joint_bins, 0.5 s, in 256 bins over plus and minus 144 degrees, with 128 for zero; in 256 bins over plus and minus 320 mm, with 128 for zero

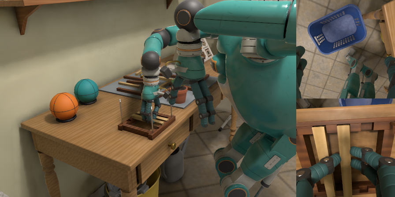R joints 107 18 -78 86 80 -84 30, 432 120 36, 3 3 -100, 50 87 4, 13, tips 0 -16 144, 12 14 146, -12 14 146. L joints 121 128 -85 131 -71 92 -27, 310 424 218, 0 -1 -100, 56 -83 0, 126, tips 0 75 145, 12 -74 147, -12 -74 147. Torso joints 396. Base. Camera 359 1049 514, 8 -92 -39, -100 -7 -5

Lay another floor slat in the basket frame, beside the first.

128 128 128 128 128 128 128 1 128 126 129 128 130 129 128 130 129 128 128 128 128 128 128 128 255 128 128 128 128 128 128 128 128 128 128 128 128 128
